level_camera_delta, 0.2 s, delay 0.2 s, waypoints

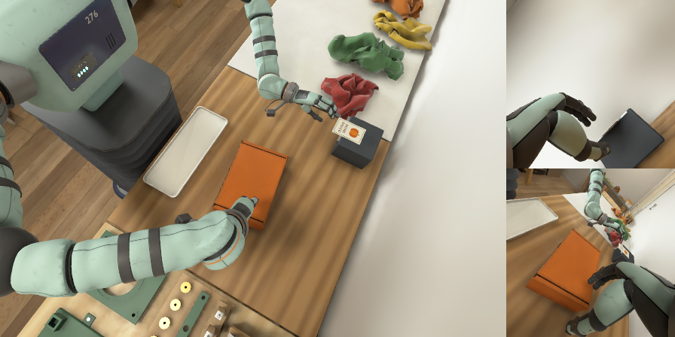R 1 628 134, -6 100 -7, 57 9 81, 61, tips 13 2 105, 18 76 106, 4 76 105. L 263 694 465, 75 53 -40, -47 85 25, 37, tips 13 -14 105, 18 -64 105, 3 -64 105. Base. Camera 780, 5 92 38, 100 -6 0

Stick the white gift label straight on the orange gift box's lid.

R500500500500500500501t500500500i500500500m500500500 L507501497500500500496t500497500i500503500m500503500 B500500500
